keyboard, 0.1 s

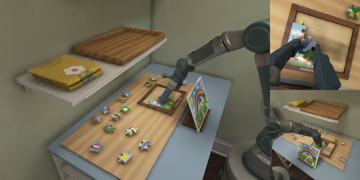R 183 638 928, -33 92 20, 54 1 84, 44. Base. Camera 694, -1 54 84, 100 1 0

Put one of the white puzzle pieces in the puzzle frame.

> f1 x10
